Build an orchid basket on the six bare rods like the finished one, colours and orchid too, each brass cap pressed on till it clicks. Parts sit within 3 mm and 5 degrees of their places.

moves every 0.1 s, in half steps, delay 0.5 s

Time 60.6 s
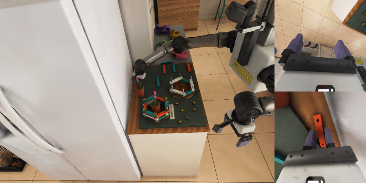C546 R461755521474596488408479533027e550693548 L573676350500600500485500599094e654639344

hold
hold
hold
R500500500498500500481
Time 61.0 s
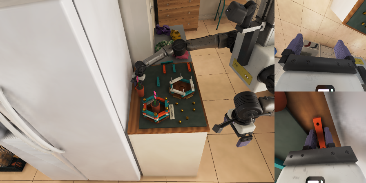C546 R460757520474596488408479533027e549695546 L573676350500600500485500599094e654639344

hold
hold
hold
hold
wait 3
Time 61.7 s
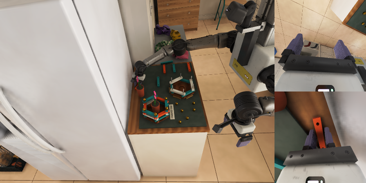C546 R460757520474596487408479533027e549695547 L573676350500600500485500599094e654639344

R502496500
R502484500
R506462499500494498500
R516440496500484496500
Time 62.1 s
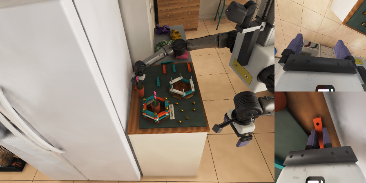C546 R460757521473595487408479533017e549695547 L573676350500600500485500599094e654639344

R537440492499468492500e504442544
R559458490499450486500e511452553
R575482488498438482500
R579496488500434482500
R575510488502438482500
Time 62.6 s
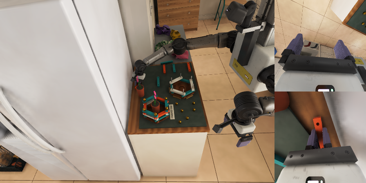C546 R461752520475596486407480531017e550690550 L573676350500600500485500599094e654639344

R565520491502444484500
R552530493503456488500
R532538495501472492500
R516538498502488496500
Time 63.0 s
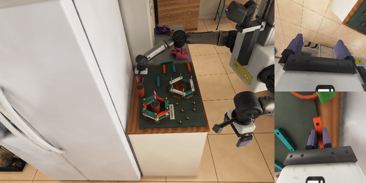C546 R473745518490597479401489496017e552682561 L573676350500600500485500599094e654639344

R506530499500496498500
R502520500
hold
hold
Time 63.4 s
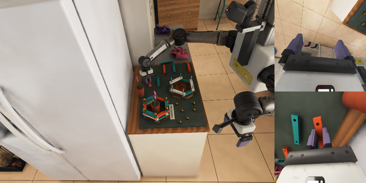C546 R486749516507598481408499461017e552685563 L573676350500600500485500599094e654639344

hold
hold
R500500500500500500516
hold
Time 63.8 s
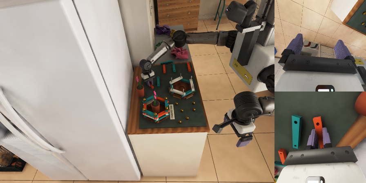C546 R487754516509598481410500457017e552687563 L573676350500600500485500599094e654639344

hold
hold
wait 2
R498500500502500502500
R498498502506500503500
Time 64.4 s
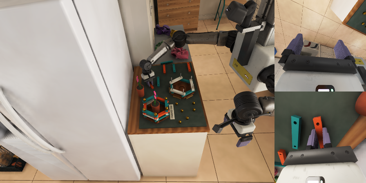C546 R487755516509598481409500458023e552687563 L573676350500600500485500599094e654639344

R497498506511500505500
R495500511519500508500
R493504513525500512500
R495504509521500510500
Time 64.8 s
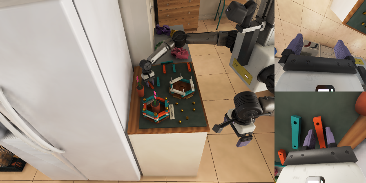C546 R487755516509598481409500458033e552687563 L573676350500600500485500599094e654639344

R497504508513500507500
R498502504506500503500
hold
hold
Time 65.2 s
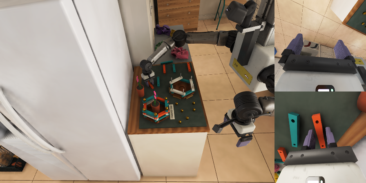C546 R486755518504600491409500458033e552685562 L573676350500600500485500599094e654639344

hold
R502500500500500500478
hold
hold
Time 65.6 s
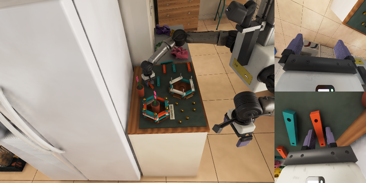C546 R485755519500600500409500458033e551683560 L573676350500600500485500599094e654639344

hold
hold
hold
R500498500
R500488500500500500493
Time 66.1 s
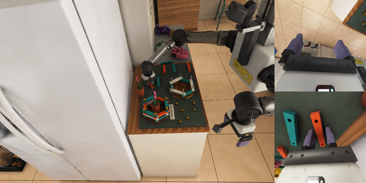C546 R486755519500600500409500458032e551683560 L573676350500600500485500599094e654639344

R502472500500498500504
R513448493500490500500
R528430483500480500500
R557430466500462500500
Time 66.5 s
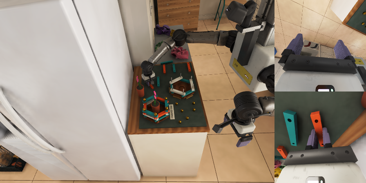C546 R486755519500600500409500458017e551683560 L573676350500600500485500599094e654639344

R584438451500446498500
R601450444500436498500e519448526
R605458441500430498500
R604462439500430500500
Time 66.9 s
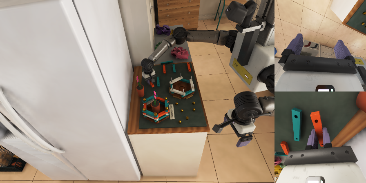C546 R488746517499600500413499451017e553677563 L573676350500600500485500599094e654639344

R606464439500430500500
R606464437500430498500
R606466437500428498500
R604466437500430498500
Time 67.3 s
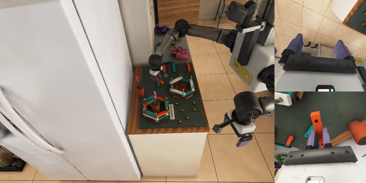C546 R507734507500600500441500419017e556666568 L573676350500600500485500599094e654639344

R602468439500432500500e501470470
R595476446500436498500
R586488451500444498500
R566508461500456498500
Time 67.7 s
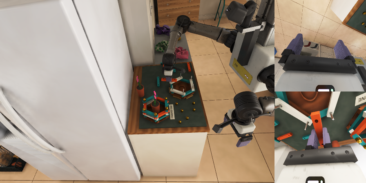C546 R529727494500600500487500401017e558660568 L573676350500600500485500599094e654639344

R545524471500470500500
R525530485500484500500
R508526495
R500518500
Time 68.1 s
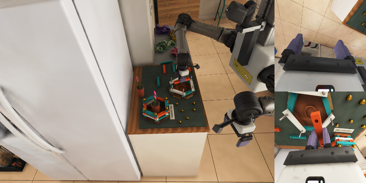C546 R549722483500600500532500405017e558656562 L573676350500600500485500599094e654639344

R498510500
hold
hold
R500500500
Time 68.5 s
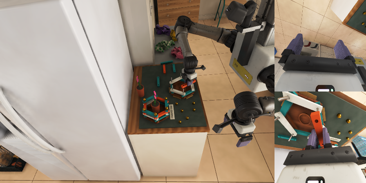C546 R555727479500600500545500411017e556658558 L573676350500600500485500599094e654639344

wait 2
R502508500
R502516502
R502526502
R500532500
R500542500
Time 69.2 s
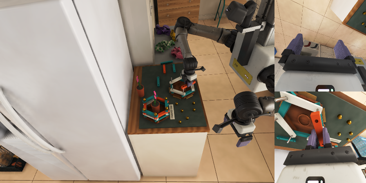C546 R555728479500600500545500411017e556659557 L573676350500600500485500599094e654639344

R500546500
R500540500e495514490
R500526500e497506494
R500510500
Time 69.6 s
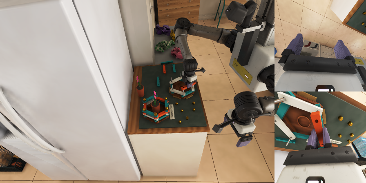C546 R555733479500600500545500411017e555661557 L573676350500600500485500599094e654639344

R500504500
hold
hold
R500502500500500500516
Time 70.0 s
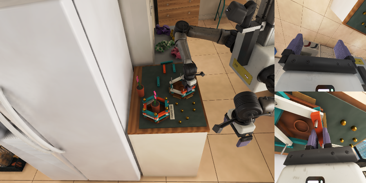C546 R555741479500600500545500411017e553665555 L573676350500600500485500599094e654639344

hold
hold
hold
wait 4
R500492500
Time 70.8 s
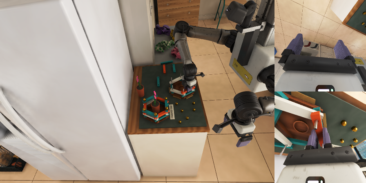C546 R555741479500600500545500411017e553665555 L573676350500600500485500599094e654639344

R500480500
R501462508500498500500
R504440520500492500500
R511438547500482500500
R518452583500468500500
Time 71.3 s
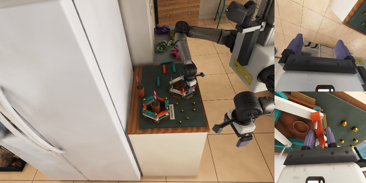C546 R555741479500600500545500411033e553665555 L573676350500600500485500599094e654639344

R525478610500458500500
R529500624500454500500e551508624
R529516624500452500500
R529520624502452498500
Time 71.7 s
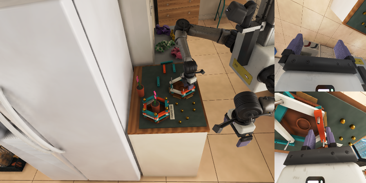C546 R556732482500600500548500413033e556660562 L573676350500600500485500599094e654639344

R529522626502452498500
R529522626502452500500
R529522624500454500500e608546614
R526524620500454500500
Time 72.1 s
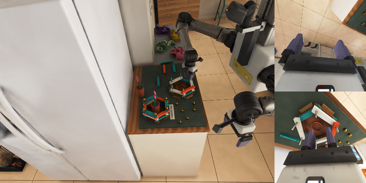C546 R560728501500600499569500427033e563660580 L573676350500600500485500599094e654639344

R526528614502456500500
R524534602502462500500
R518540581502470500500
R512548555502478500500
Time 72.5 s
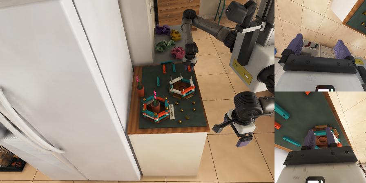C546 R567733530500600500591500459033e585671612 L573676350500600500485500599094e654639344

R505546532502488500500
R501534512500496500500
R498520502
hold
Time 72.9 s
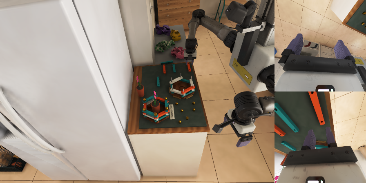C546 R572739552500600499599500487033e608683627 L573676350500600500485500599094e654639344

hold
hold
R500508500
R500518500
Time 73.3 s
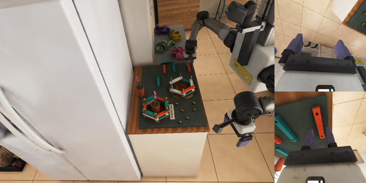C546 R573747558500600500600500495033e612686628 L573676350500600500485500599094e654639344

R500528500
R498534500
R498530500
R500520500
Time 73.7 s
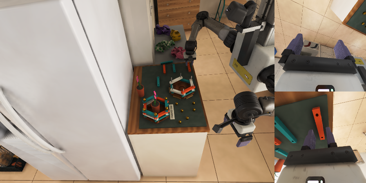C546 R573748558500600500600500495033e612686628 L573676350500600500485500599094e654639344

R500510500
hold
R500500500
hold
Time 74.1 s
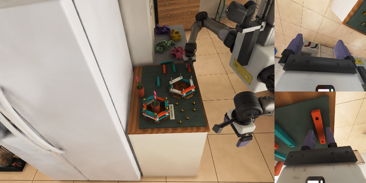C546 R573754558500600500600500494033e610687628 L573676350500600500485500599094e654639344

R500498500500500500478
hold
R500500500
hold
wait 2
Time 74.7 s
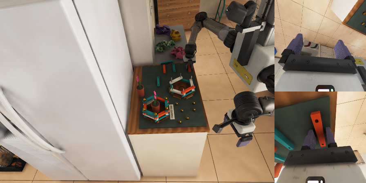C546 R573755558500600500600500494033e610687628 L573676350500600500485500599094e654639344

hold
hold
R500498500500500500493
R500488500500500500504
R500472498
